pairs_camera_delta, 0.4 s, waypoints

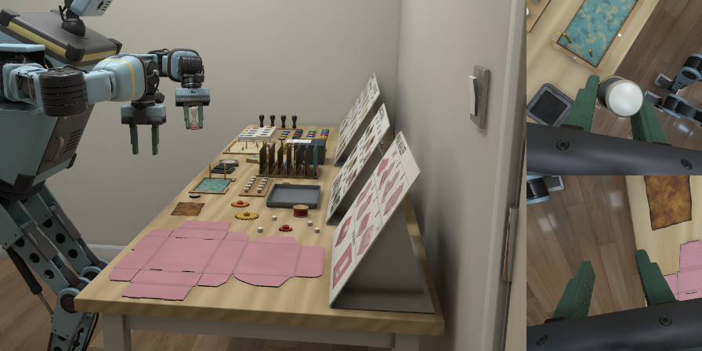R -320 -69 1765, 0 97 24, 99 3 -13, 44. L -227 -167 2144, 9 97 -23, -98 5 -20, 32. Base. Camera 533, 0 -97 -24

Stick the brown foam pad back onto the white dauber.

R: position x=+0 y=+0 z=+1 | L: position x=+0 y=+0 z=+1 rotation rx=-0.1 ry=+0.0 rz=+0.0 grip=-6 | base forward=+6 left=-34 turn_left=+0.0
